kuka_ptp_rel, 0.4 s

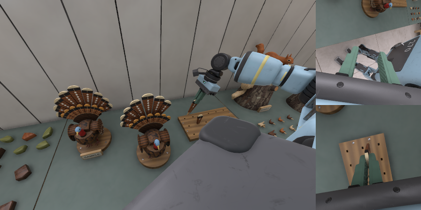R joints 110 95 -93 101 107 -77 -62, 387 -517 184, 14 32 -94, 91 -41 0, 5. L joints 79 73 -21 123 -47 90 13, 328 257 410, 0 -70 -71, -72 -49 48, 37. Torso joints 458. Base. Head -40 42. Camera 146 -54 582, 57 -48 -66, -64 -77 0

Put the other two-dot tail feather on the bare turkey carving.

R: PTP_REL {A1 -0.31, A2 2.28, A3 1.12, A4 7.26, A5 13.53, A6 9.06, A7 0.64}
R: GRIP(0.0)
